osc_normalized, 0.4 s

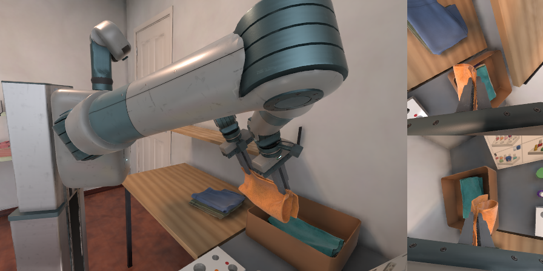R 638 -211 280, 50 19 -84, -83 -15 -53, 9. L 604 -31 279, 52 10 -85, 84 15 53, 8. Base. Camera 214 -738 564, 25 95 -19, 97 -25 4

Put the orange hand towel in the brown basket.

[0.341, -0.188, -0.001, 0.048, -0.189, 0.150, 0.89, 0.232, -0.226, -0.007, 0.053, -0.174, 0.169, 0.90, 0.000, 0.000, 0.000]
